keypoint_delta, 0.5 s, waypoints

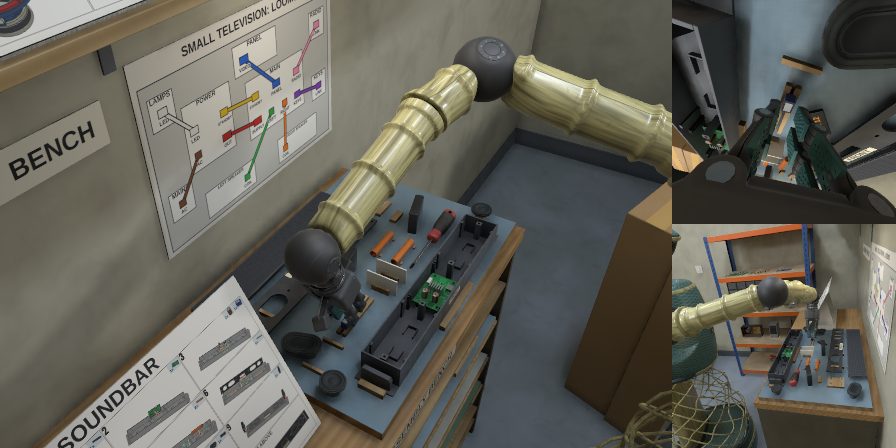R 17 828 789, 25 89 38, -85 1 53, 21. Base. Camera 897, 0 62 78, 100 1 0

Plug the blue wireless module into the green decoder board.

R501505500487501506511501491 B500500500
